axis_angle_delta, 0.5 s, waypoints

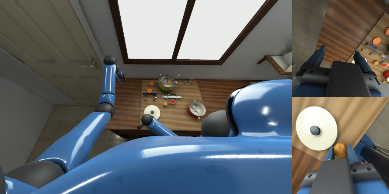R 292 -123 62, 12 -24 -96, -90 -43 0, 41. L 633 74 246, 0 0 -100, 0 -100 0, 94. Base. Camera 94 -17 893, 48 -13 -87, -25 -97 0

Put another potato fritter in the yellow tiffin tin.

right position: 14.5 -9.4 6.3; rotation: 0.04 0.09 1.00 32.9; gripper: 4.0
left position: 0.0 0.0 0.0
base: 0.0 0.0 0.0
